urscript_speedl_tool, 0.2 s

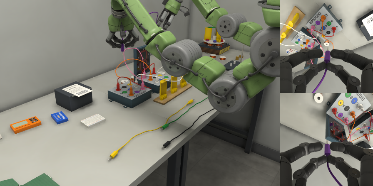R 102 282 1347, -49 87 4, -4 3 -100, 12, tips 18 -14 131, 18 14 130, -18 7 144, -18 -6 143. L -67 282 1026, 1 87 49, -99 6 -9, 12, tips 18 14 131, 18 -14 130, -18 -7 145, -18 7 143. Base. Camera 560, 0 43 90, 100 0 0

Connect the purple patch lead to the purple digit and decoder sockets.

speedl(in_tool([0.004, 0.004, 0.008, 0.00, 0.00, 0.00]), a=5) # right
rq_move(232) # right
set_thumb([0.000, 0.000, 0.000]) # right
set_index([0.000, 0.000, 0.000]) # right
set_middle([0.000, 0.000, 0.000]) # right
set_ring([0.000, 0.000, 0.000]) # right
speedl(in_tool([0.009, 0.001, 0.008, 0.00, 0.00, 0.00]), a=5) # left
rq_move(231) # left
set_thumb([0.000, 0.000, 0.000]) # left
set_index([0.000, 0.000, 0.000]) # left
set_middle([0.000, 0.000, 0.000]) # left
set_ring([0.000, 0.000, 0.000]) # left
set_base([0.000, 0.000, 0.00])
